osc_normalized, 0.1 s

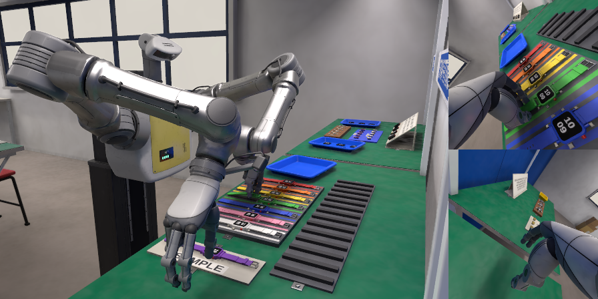R 554 -513 109, 0 0 -100, 0 -100 0, 77, tips 11 4 134, 26 98 136, 7 98 136, -11 43 71. L 411 34 26, -12 1 -99, 0 -100 -1, 15, tips 16 -35 134, 26 -66 135, 7 -67 135, -11 -47 60. Base. Camera 850 -956 444, -47 85 -24, 88 48 -1

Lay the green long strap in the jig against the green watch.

[0.000, 0.000, 0.000, 0.000, 0.000, 0.000, -0.50, 0.000, 0.000, 0.000, 0.000, 0.000, 0.000, 0.000, 0.000, 0.000, 0.000, 0.000, 0.000, 0.003, 0.008, -0.010, 0.005, 0.011, 0.000, 0.99, 0.000, 0.000, 0.000, 0.000, 0.000, 0.000, 0.000, 0.000, 0.000, 0.000, 0.000, 0.000, 0.000, 0.000, 0.000]
